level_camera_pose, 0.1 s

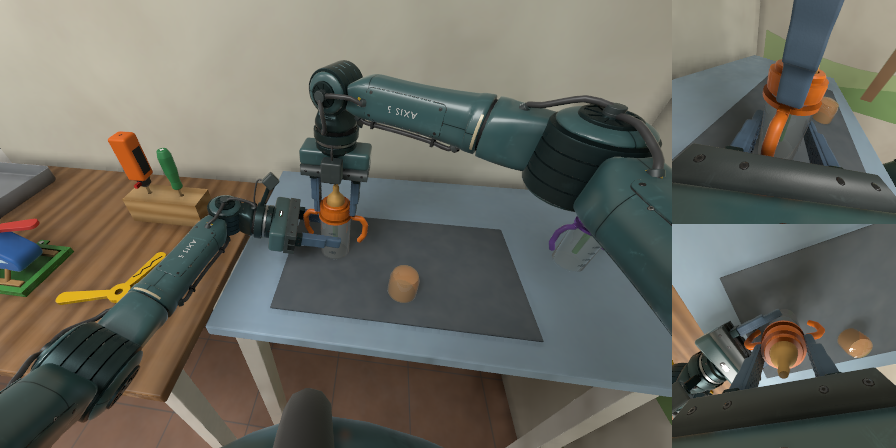R -1 353 444, -1 100 -1, 98 1 -19, 55. L -4 416 444, 98 20 1, 2 0 -100, 55. Base. Camera 474, 0 67 74, 100 0 0
R500588361499600499598501481055 L499604361598520501502500400055 B500500500

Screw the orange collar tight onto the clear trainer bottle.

R500588361500600499580500440048 L499604361598520501501500400050
